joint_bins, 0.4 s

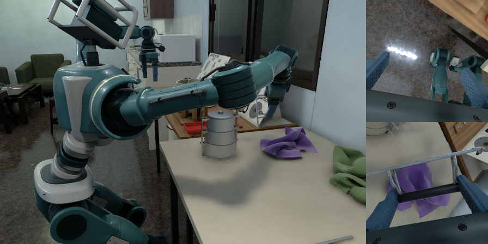R joints 120 57 -111 84 -56 67 59, 555 -278 201, 31 47 -82, 52 64 56, 89. L joints -14 126 33 111 127 -90 36, 366 312 234, 0 0 -100, 0 -100 0, 110. Torso joints 255. Base. Camera -186 -929 455, 48 81 -32, 86 -52 -1

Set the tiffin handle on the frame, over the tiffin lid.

132 150 138 149 133 127 38 184 128 128 128 128 128 128 128 255 128 128 128 128
